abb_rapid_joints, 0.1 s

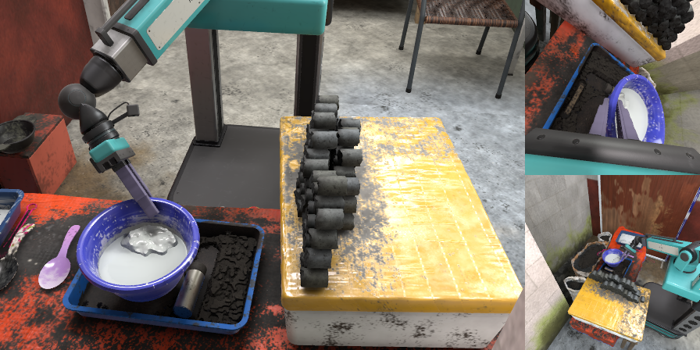R joints 31 65 43 47 -73 21, 578 -103 155, 35 60 -72, 83 16 53, 17. Torso joints 520. Camera 1301 236 864, -77 -11 -63, -14 99 0
MoveAbsJ [31.2,64.5,42.7,46.6,-72.6,21.0], vmax, fine, tool0;
g_MoveTo 16.7;
Set_torso [520.1];

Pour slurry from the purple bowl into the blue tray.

MoveAbsJ [32.1,64.0,39.7,48.8,-72.4,18.1], vmax, fine, tool0;
g_MoveTo 0.3;
